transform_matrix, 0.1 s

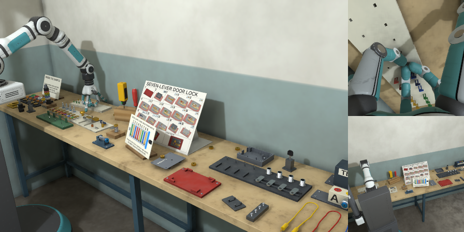R 657 -47 18, 0 0 -100, -17 99 0, 8, tips 0 -11 132, 112 -36 130, 7 10 133, -7 9 133, -108 -35 133. Base. Camera -876 -1740 750, 77 53 -35, 55 -83 -5
matrix: -0.986 -0.167 -0.002 0.657 -0.167 0.986 0.001 -0.047 0.002 0.002 -1.000 0.018; gripper: 0.008; thumb: 0.000 -0.011 0.132; index: 0.112 -0.036 0.130; middle: 0.007 0.010 0.133; ring: -0.007 0.009 0.133; little: -0.108 -0.035 0.133
base: 0.000 0.000 0.000

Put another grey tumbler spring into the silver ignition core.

matrix: -0.986 -0.167 -0.001 0.656 -0.167 0.986 0.001 -0.047 0.001 0.001 -1.000 0.011; gripper: 0.007; index: 0.113 -0.037 0.129; middle: 0.007 0.009 0.133; ring: -0.007 0.010 0.133; little: -0.112 -0.037 0.129
